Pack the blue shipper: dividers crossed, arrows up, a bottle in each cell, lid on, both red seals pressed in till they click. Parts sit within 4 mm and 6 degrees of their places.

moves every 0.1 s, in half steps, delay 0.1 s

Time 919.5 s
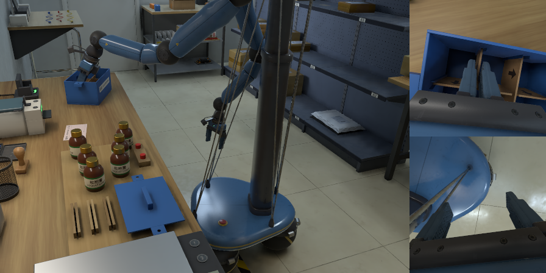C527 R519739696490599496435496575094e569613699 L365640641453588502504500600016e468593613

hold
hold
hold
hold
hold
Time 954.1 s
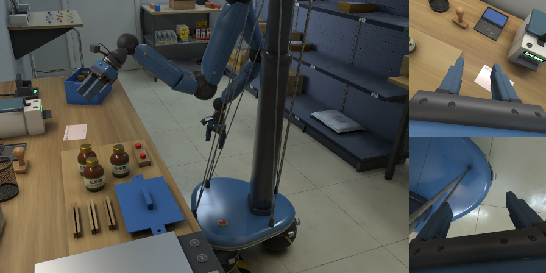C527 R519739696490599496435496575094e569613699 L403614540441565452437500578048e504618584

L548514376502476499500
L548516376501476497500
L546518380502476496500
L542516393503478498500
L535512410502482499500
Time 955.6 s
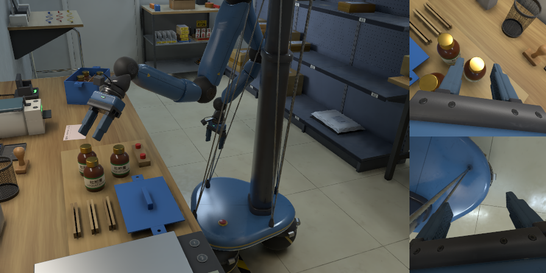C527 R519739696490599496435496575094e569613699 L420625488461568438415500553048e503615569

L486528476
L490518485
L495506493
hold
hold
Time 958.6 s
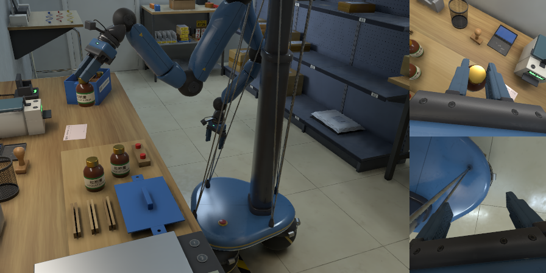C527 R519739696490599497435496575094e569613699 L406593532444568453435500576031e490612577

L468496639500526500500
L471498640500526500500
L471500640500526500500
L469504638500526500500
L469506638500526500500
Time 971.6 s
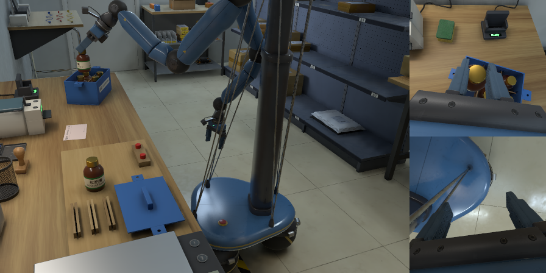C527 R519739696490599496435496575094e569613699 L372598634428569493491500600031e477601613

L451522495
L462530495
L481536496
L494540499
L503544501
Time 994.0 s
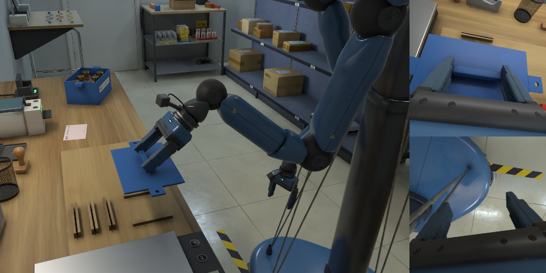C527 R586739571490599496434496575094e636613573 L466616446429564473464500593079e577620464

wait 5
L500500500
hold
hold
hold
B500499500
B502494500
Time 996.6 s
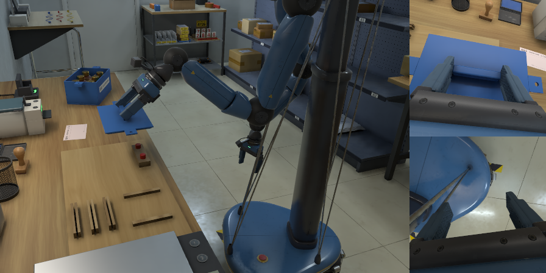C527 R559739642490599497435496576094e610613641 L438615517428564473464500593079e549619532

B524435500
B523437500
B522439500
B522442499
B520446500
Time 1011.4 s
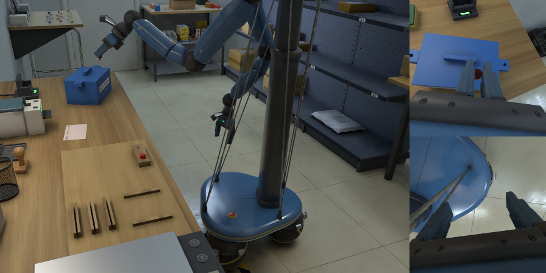C527 R532739711490599497435496576094e582613714 L384609660427568509513500599016e493604626

L490504521
L495502511502504499500
hold
hold
hold
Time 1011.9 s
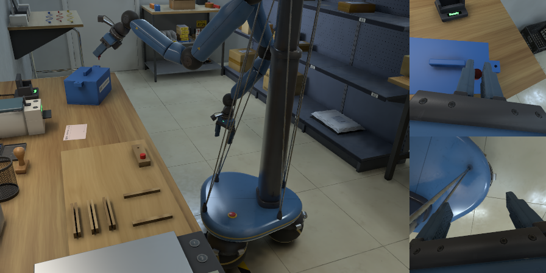C527 R532739711490599497435496576094e582613714 L381610665428568513518500598016e491602628

L500500500
L499500503
L493504515
L483510529
L473516548
L467524564499500503500
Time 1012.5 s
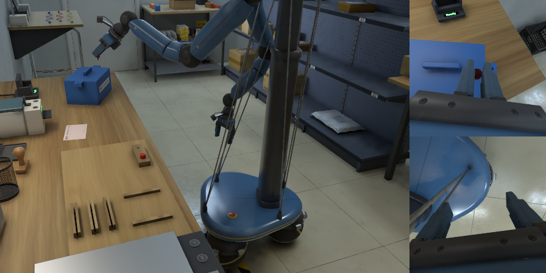C527 R532739711490599497435496576094e582613714 L379612669428568513518500598016e489600630

L470528558
L480528541500500500500
L489528520
L497528507
L501524502
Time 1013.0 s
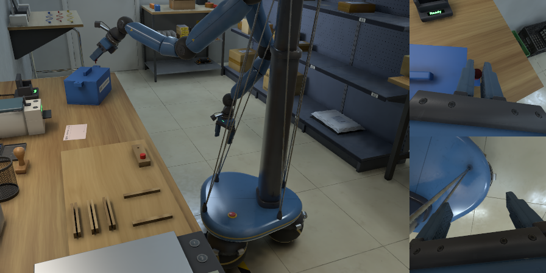C527 R532739711490599496435496576094e582613714 L373619680428568513518500598016e485594636

L502518499
L500518500
L500524500
L502532499
L500536500
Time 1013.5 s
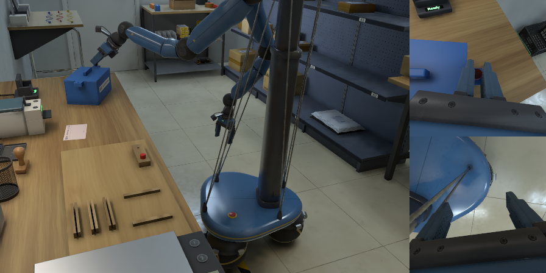C527 R532739711490599497435496576094e582613714 L373624680427567513517500598016e485594636

L500546500
L500548500
L500546500
hold
hold
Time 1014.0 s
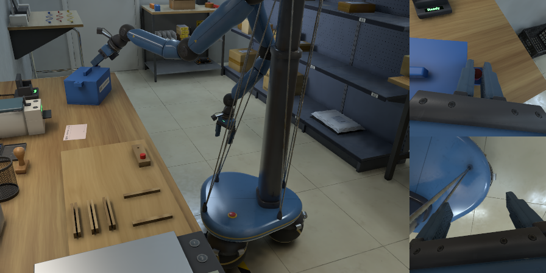C527 R532739711489599497435496576094e582613714 L373625680425565513517500598016e486595636

L500532500
L500520500
L500506500
L501496502
L501492502
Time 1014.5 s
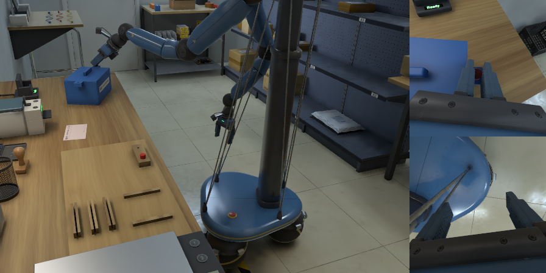C527 R532739711490599497435496576094e582614714 L373625680427567513517500598016e486595636

hold
hold
L501496502
L501498502501500502512
L501500502
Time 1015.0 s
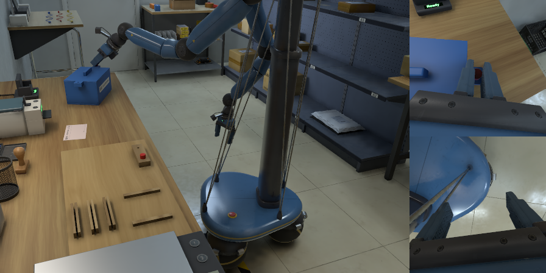C527 R532739711490599497435496576094e582613714 L373625680428568513518500598016e486595636

hold
hold
hold
hold
hold
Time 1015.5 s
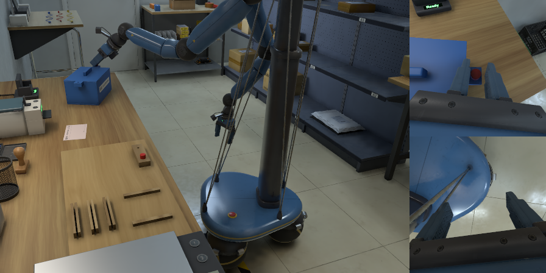C527 R532739711490599497435496576094e582613714 L373625681427568513518500598028e486595636

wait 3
L501502497
hold
hold
L500500500
hold
L500498500
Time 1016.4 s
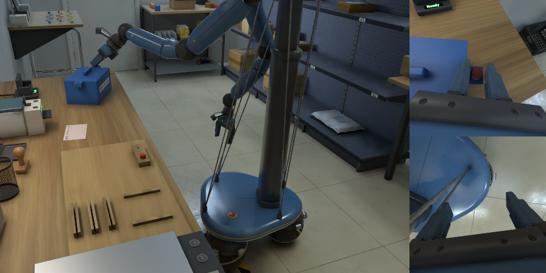C527 R532739711490599497435496576094e582613714 L373625680427568513518500598028e486595636

L500484500
L502466499500500500508
L504446492500498500500
L510438479500494500500
L523452450501488502500
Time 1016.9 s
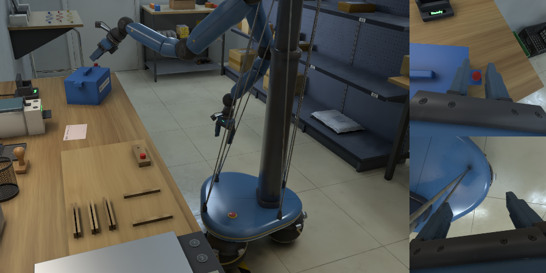C527 R532739711490599496435496576094e582613714 L373617679427568512516500599036e486595636

L539476419499480503500
L551488391499474503500
L558490377499470503500
L562494369499466503500
L562494369499466503500
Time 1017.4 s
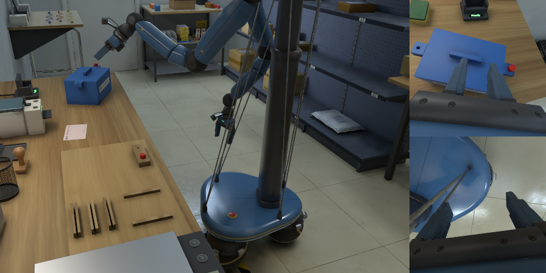C527 R532739711490599497435496576094e582613714 L386610653425566496495500600036e495605627

L563496371498466501500
L565498369498466501500
L565498369498468501500
L566498367500468500500
L566502367500466500500
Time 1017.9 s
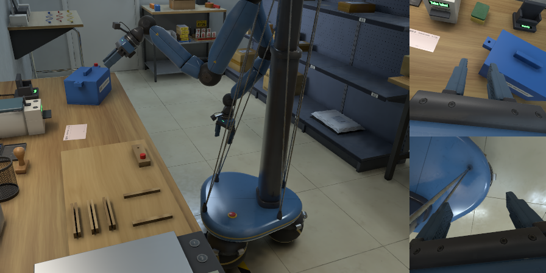C527 R532739711490599496435496576094e582613714 L404609618428564474465500594036e509615616

L565504369499466498500
L566506371497466499500
L566508371500466500500
L568510370500466500500
L570512369499466498500
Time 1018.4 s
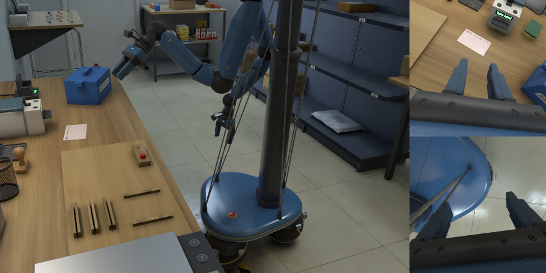C527 R532739711490599496435496576094e582613714 L422610583440565453438499579036e521620607

L568514370499466498500
L569516372499468498500
L569518372501468497500
L569516372502466499500
L570518373502466499500
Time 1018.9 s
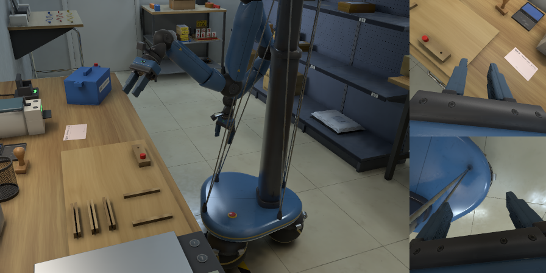C527 R532739711490599496435496576094e582613714 L441614548457566438418500557036e529621602

L569522374501468497500
L564534378501470497500
L555546386502472499500
L535568407502480499500
L515580431502488499500
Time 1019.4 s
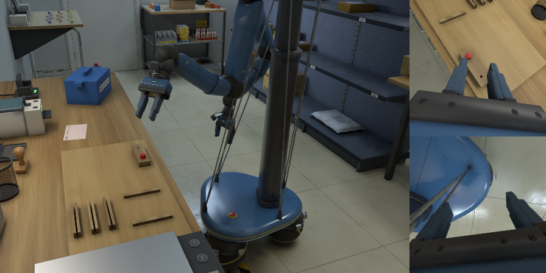C527 R532739711490599496435496576094e582613714 L458624516476568430405500533036e531621597

L503566459
L498544480
L497522492
L501508497
hold
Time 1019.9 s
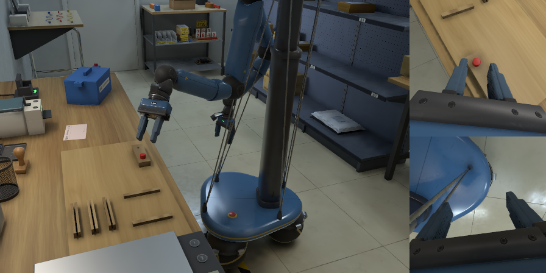C527 R532739711490599497435496576094e582613714 L458636508478568430404500529036e531621596

hold
L496512488
L491524477
L490532468
L489534466
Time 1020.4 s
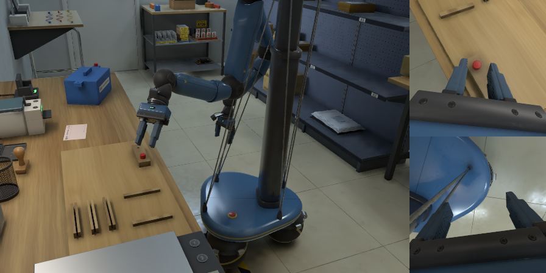C527 R532739711490599496435496576094e582613714 L457640505479568430404500529036e530621595

L492528474
L496516483
L498506494
L500502500
hold
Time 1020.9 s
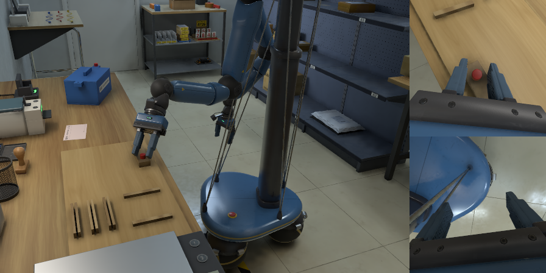C527 R532739711490599497435496576094e582613714 L456645499479568430404500529036e528620592

L500500500500500500464
hold
hold
hold
hold
hold
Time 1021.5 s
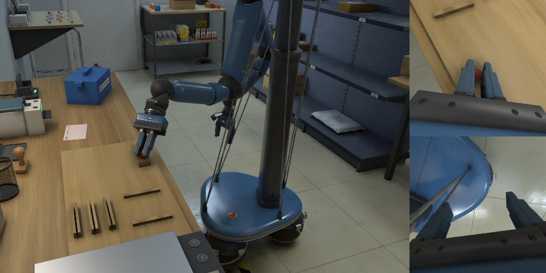C527 R532739711490599497435496576094e582613714 L456646499479568430404500529016e528620592

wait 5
L499498503
hold
L500500500
hold
L500498500
L500484500
L500466500
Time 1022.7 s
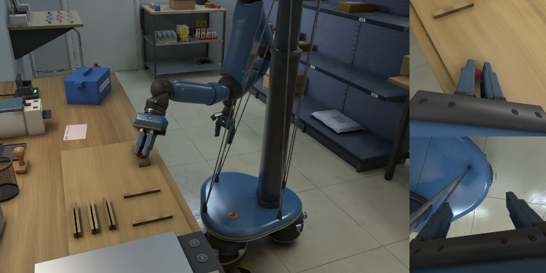C527 R532739711490599497435496576094e582613714 L456645500479568430404500529016e528620592

L501436502
L498408504
L489388515500504500500
L480384531500508500500
L466410553500514500500
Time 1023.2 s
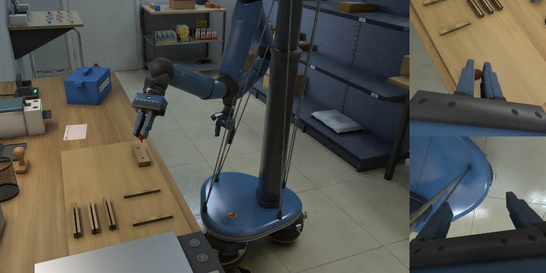C527 R532739711490599497435496576094e582613714 L455626501477568430405500531016e524619589

L452444575500518500500
L438466597500524500500
L428478613500528500500
L425486620500530500500
L425488620502530499500
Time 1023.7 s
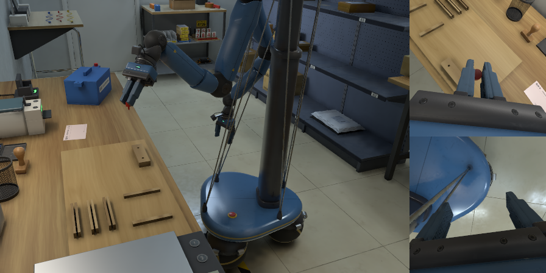C527 R532739711490599497435496576094e582613714 L441610523465568435412500548016e518618592

L425488620502530499500
L424490621500532500500
L424494621501532502500
L425496623501532502500
L425500623500532500500
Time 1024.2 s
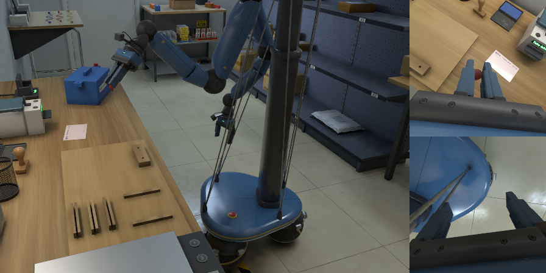C527 R532739711490599497435496576094e582613714 L420607557448568448430500571016e512617599

L425504623500530500500
L426508622501530502500
L426508622501532502500
L426510622501532502500
L428512621500530500500
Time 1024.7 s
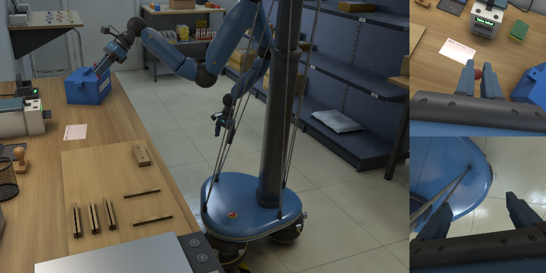C527 R532739711490599497435496576094e582613714 L399608590435568465453501588016e504613608

L434512612500528500500
L443512596503524501500
L459510567503518501500
L474506543500512500500
L484504523500508500500
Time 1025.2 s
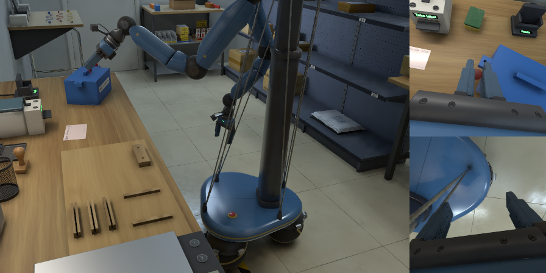C527 R532739711490599496435496576094e582613714 L383611618429568481475500597016e495608615

L492500513
L496500505
hold
hold
hold
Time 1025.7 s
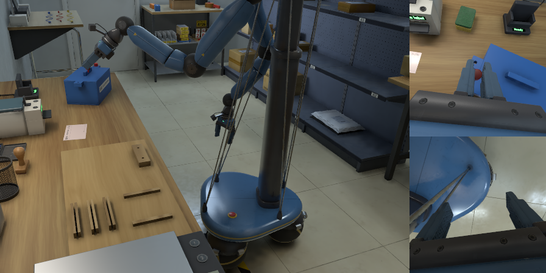C527 R532739711490599497435496576094e582613714 L381612622429568484478500598016e493606616

hold
hold
L502500499
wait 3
L488502496
L473508492
L457516491
L449522489
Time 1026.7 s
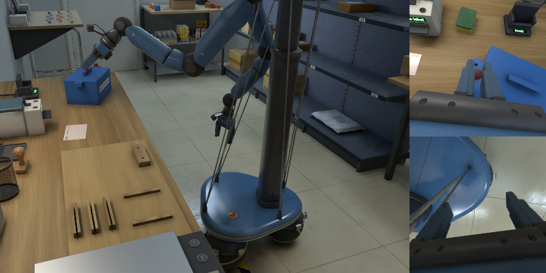C527 R532739711490599497435496576094e582613714 L378613621429568484478500598016e492605616

L463526492
L482526495
L494524499
L500520500
L502518499
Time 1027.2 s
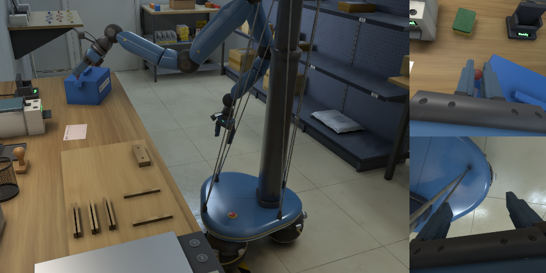C527 R532739711490599497435496576094e582613714 L370620619429568484478500598016e487602615

L500516500
L500520500
L501526502
L502532499
L502536499
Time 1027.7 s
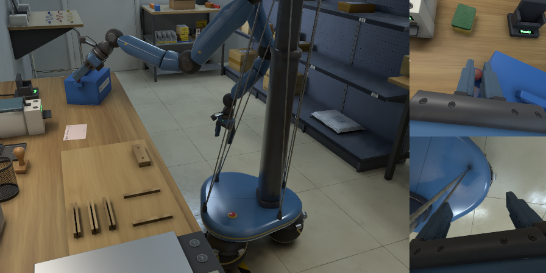C527 R532739711490599496435496576094e582613714 L370624619428567484478500598016e489603615

L500544500
L500550500
L500544500
hold
hold
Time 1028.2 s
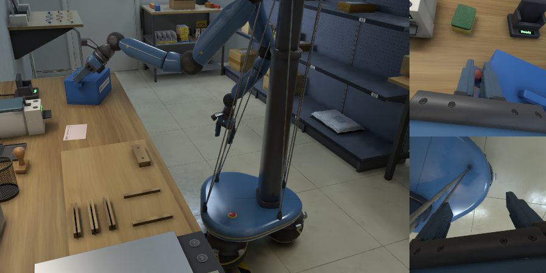C527 R532739711489599496435496576094e582613714 L370625619426565483478500598016e490604615

L499530498
L499518498
L500506500
L500496500
L500492500
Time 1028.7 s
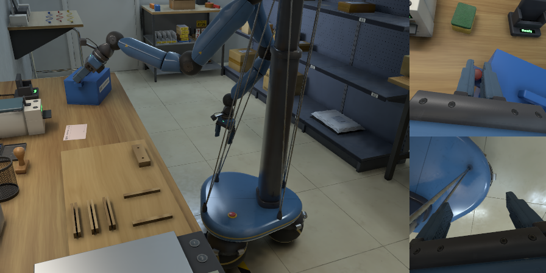C527 R532739711490599497435496576094e582614714 L370625619428567484478500598016e489604615

hold
hold
L500496500
L500498500501500502512
hold
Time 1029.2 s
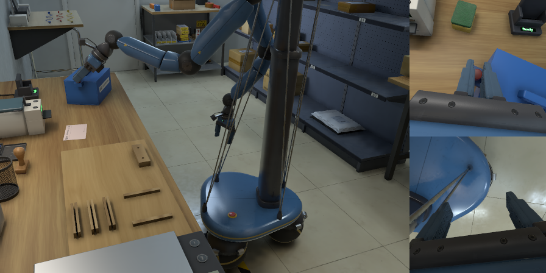C527 R532739711490599497435496576094e582613714 L370625619429568484478500598016e489603615

L500500500
hold
hold
hold
hold
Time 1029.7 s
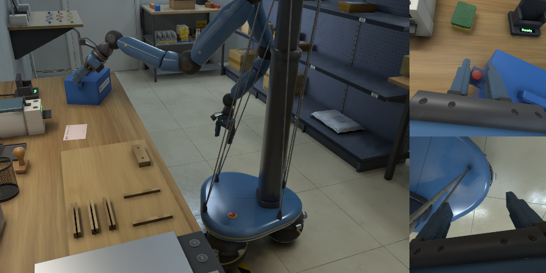C527 R532739711490599497435496576094e582613714 L370625619428568484478500598028e489603615

hold
hold
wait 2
L502488499
L502472499500500500522
L506448501
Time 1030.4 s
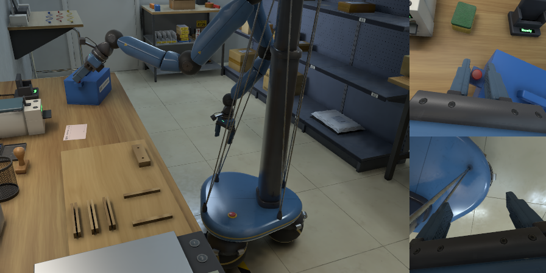C527 R532739711490599497435496576094e582613714 L370624619428568484478500598028e489603615

L513432505
L537432511
L560440517
L575446521
L580448524
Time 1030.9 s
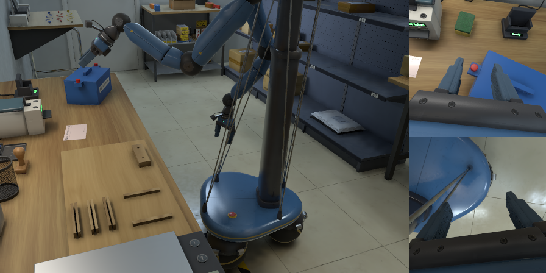C527 R532739711490599497435496576094e582613714 L380607622428568484478500598050e490604616

L579454523
L570460520
L549470515
L530482508
L514492503
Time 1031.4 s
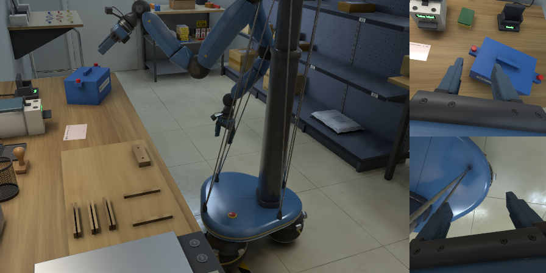C527 R532739711490599497435496576094e582613714 L398596627428568484478500598050e497609619

hold
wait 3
L501500502
L499500503
hold
L500498500
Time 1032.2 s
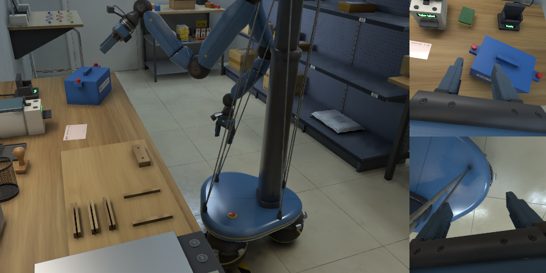C527 R532739711490599497435496576094e582613714 L399596628428568484478500598050e498609620

hold
hold
hold
hold
hold
